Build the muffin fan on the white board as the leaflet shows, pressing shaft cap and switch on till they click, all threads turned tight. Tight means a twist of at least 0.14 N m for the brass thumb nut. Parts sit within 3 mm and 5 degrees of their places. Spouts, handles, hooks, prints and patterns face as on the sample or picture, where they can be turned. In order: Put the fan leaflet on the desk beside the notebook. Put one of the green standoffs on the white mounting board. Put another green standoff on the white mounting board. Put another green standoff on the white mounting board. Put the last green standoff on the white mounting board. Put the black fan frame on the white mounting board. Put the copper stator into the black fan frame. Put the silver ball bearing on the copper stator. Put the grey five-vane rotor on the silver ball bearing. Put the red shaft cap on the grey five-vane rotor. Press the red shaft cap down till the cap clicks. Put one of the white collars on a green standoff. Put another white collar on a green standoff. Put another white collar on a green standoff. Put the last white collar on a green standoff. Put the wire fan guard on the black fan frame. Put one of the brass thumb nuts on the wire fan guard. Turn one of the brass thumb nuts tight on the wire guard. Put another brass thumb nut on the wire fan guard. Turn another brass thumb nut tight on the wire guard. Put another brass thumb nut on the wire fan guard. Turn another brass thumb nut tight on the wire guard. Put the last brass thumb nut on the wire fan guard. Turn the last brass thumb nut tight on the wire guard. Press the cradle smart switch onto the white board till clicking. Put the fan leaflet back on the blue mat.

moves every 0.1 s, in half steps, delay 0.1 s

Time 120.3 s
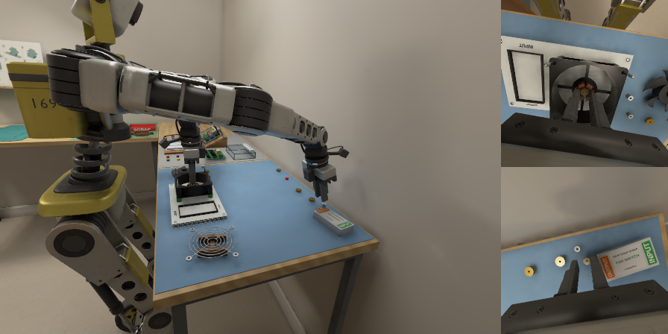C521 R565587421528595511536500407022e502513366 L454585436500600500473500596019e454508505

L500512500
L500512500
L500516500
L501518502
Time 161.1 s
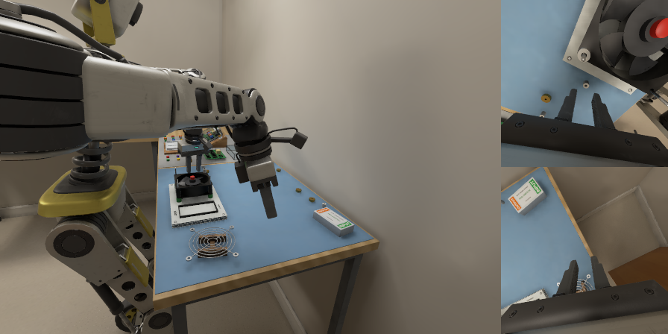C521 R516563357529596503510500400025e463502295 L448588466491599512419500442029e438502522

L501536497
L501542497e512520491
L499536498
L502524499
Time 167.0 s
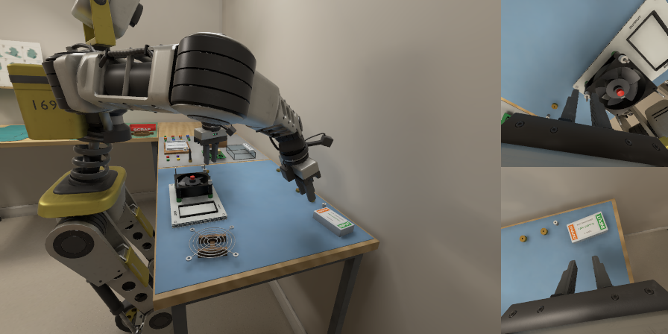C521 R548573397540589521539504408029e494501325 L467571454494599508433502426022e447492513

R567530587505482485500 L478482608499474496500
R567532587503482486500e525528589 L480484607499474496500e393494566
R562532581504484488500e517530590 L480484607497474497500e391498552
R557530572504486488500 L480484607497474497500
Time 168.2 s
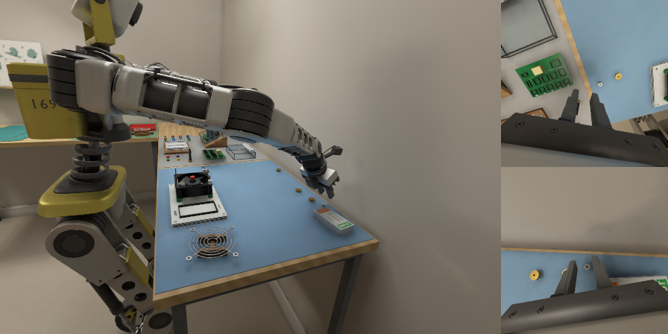C521 R571587427548581534558500419029e502514358 L455563519500600500482500402022e387498539

hold
hold
L500500500
hold
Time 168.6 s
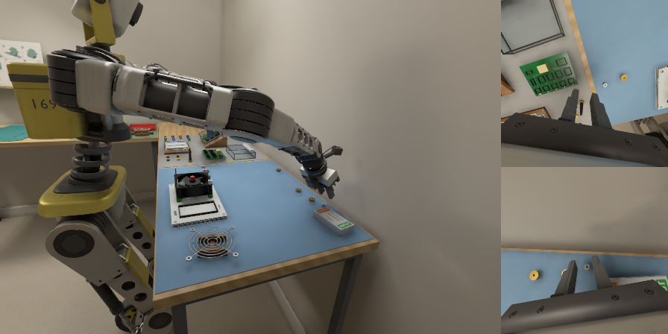C521 R571587427548581534558500419029e502514358 L455564522500600500484500401022e385499539

R500502500
R500510500
R498522501
R498536501
R499544498
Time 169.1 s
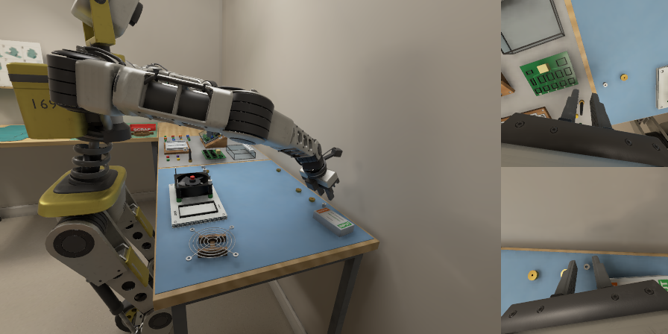C521 R571589427548581534558500419029e502516358 L455564522500600500484500401022e385499539

R499536498
R500522500
R500510500
hold
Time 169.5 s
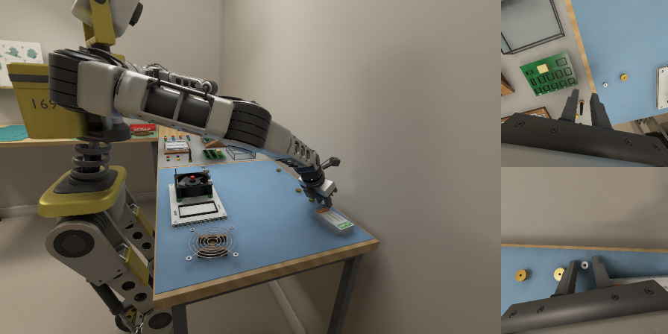C521 R571596427548581534558500419029e501520360 L455564522500600500484500401022e385499539

hold
R500500500500500500471
hold
hold
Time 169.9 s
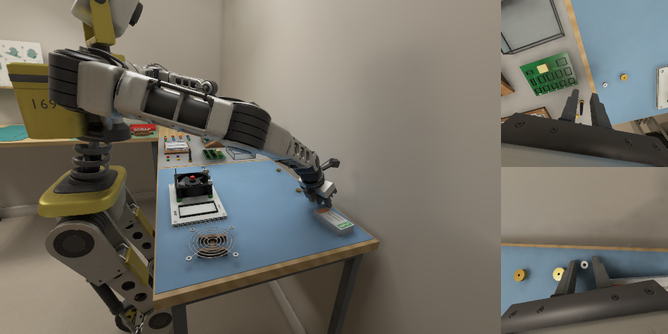C521 R571597427548581534558500419017e501520360 L455564522500600500484500401022e385499539

hold
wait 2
R492484501500498500500
R475470503499494503500
R444460505495484504500
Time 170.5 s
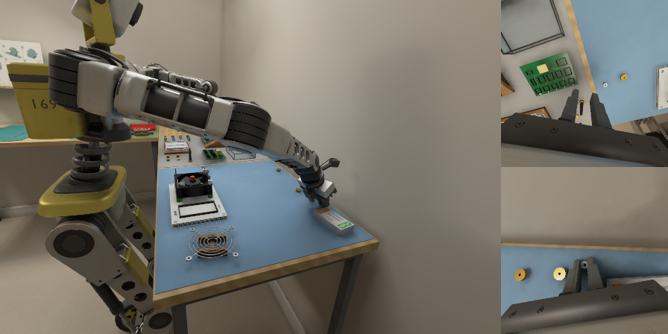C521 R570596427548581535559500419012e501519360 L455564522500600500484500401022e385499539

R413460509493476505500
R395462512491470506500e502452456
R389466512491468506500
R387470513493468505500
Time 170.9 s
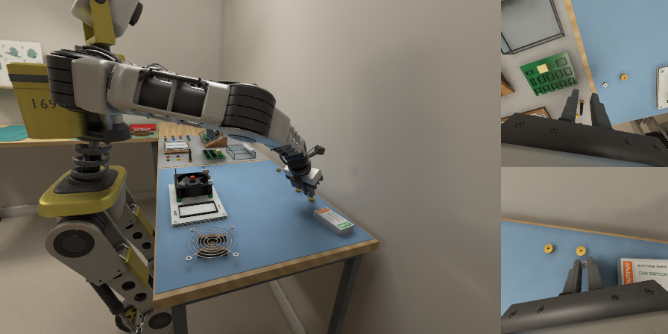C521 R554587429540584538571498429012e502511351 L455564522500600500484500401022e385498539

R385474514493468505500
R383476514493468505500
R383476514496466506500e499476487
R385476514498466505500e497480493
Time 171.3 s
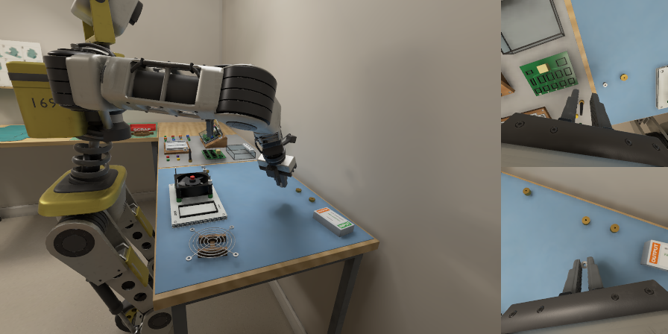C521 R530581432528587541585498448012e501505345 L455564522500600500484500401022e386498539

R383478514500466504500e499484496
R383478514500466504500e500486500 Le502496499
R385478514500466504500e501490508
R385478514501466504500e503488512
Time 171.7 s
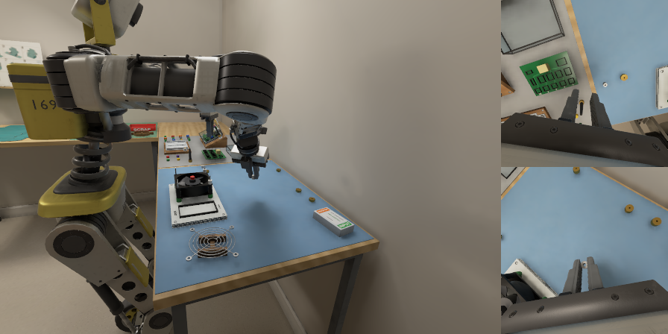C521 R505576436515588546595500470012e501501343 L455564522500600500484500401022e385499539

R383482514503466503500e504492520
R383482514504466500500e505498524
R383482514504468500500e505504535
R383482514507468501500e505508539
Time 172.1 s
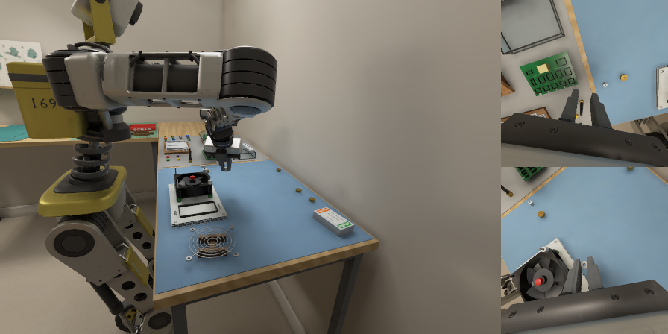C521 R481572439502587550600501495012e502500347 L455564522500600500484500401022e386498539

R383482514508466503500e505506545
R384486512510466503500e503514551
R387488513509468501500e503518561
R400492510509474501500e498526559 Le500504500
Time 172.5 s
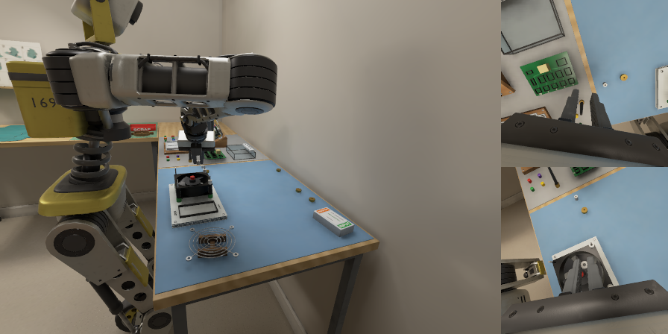C521 R456568442488584553598501519012e503502357 L455563522500600500484500401022e386498539

R419494508509478501500e496524549
R450506505506486500500
R477512503
R492514501
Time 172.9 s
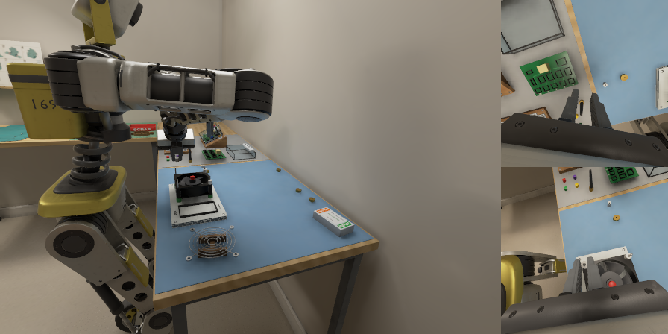C521 R438567444480581555594500535012e502507368 L455564522500600500484500401022e385498539

R498512501
R503508501
R502506499
hold
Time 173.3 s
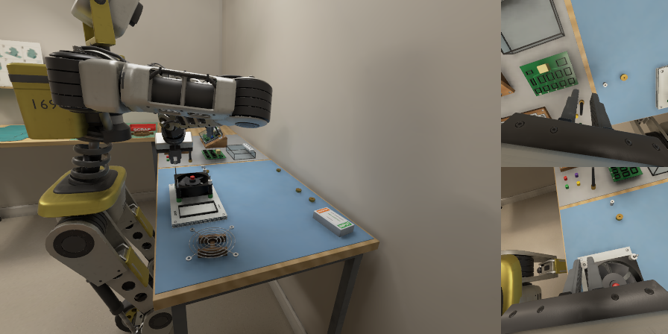C521 R437570445480581555594500535012e502510369 L455564522500600500484500401022e385498539

hold
hold
R498506501
R496514501
R496518501
